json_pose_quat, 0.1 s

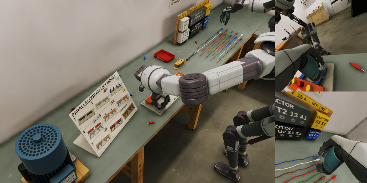R 663 -741 153, 0 0 -100, 77 -63 0, 38, tips 21 28 154, 34 87 154, 9 87 154. L 518 487 54, 0 0 -100, 84 55 0, 19, tips 26 -37 153, 33 -78 155, 8 -74 154. Base. Camera -41 1357 1085, 49 -56 -67, -76 -65 0
{"right": {"position": [0.663, -0.741, 0.153], "rotation": [0.000, 0.904, 0.427, 0.001], "gripper": 0.038, "thumb": [0.021, 0.028, 0.154], "index": [0.034, 0.087, 0.154], "middle": [0.009, 0.087, 0.154]}, "left": {"position": [0.518, 0.487, 0.054], "rotation": [0.001, 0.476, 0.880, -0.001], "gripper": 0.019, "thumb": [0.026, -0.037, 0.153], "index": [0.033, -0.078, 0.155], "middle": [0.008, -0.074, 0.154]}, "base": [0.000, 0.000, 0.000]}

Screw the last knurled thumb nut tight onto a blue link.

{"right": {"thumb": [0.022, 0.028, 0.154], "middle": [0.009, 0.087, 0.155]}, "left": {"position": [0.517, 0.487, 0.060], "rotation": [0.001, 0.449, 0.894, -0.001], "thumb": [0.026, -0.037, 0.152], "index": [0.034, -0.078, 0.154], "middle": [0.008, -0.074, 0.153]}}
